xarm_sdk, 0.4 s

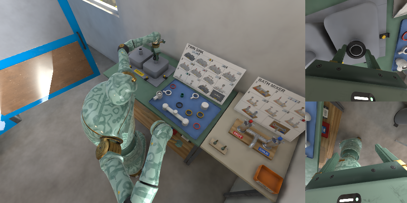R 366 -189 292, 0 0 -100, 0 -100 0, 110. L 268 687 165, 0 0 -100, 43 -90 0, 56. Base. Camera 367 -426 1067, -8 56 -83, 100 10 -3
right.set_servo_cartesian([365.7, -189.1, 291.7, 180.0, 0.1, 0.0])
right.set_gripper_position(850)
left.set_servo_cartesian([268.4, 687.1, 165.3, 179.8, 0.0, 25.6])
left.set_gripper_position(435)
base.move(0.0, 0.0, 0.0)

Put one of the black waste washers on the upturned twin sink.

right.set_servo_cartesian([365.7, -189.3, 291.7, 180.0, 0.0, 0.0])
left.set_servo_cartesian([268.0, 687.6, 132.1, 179.8, 0.0, 25.6])
left.set_gripper_position(373)
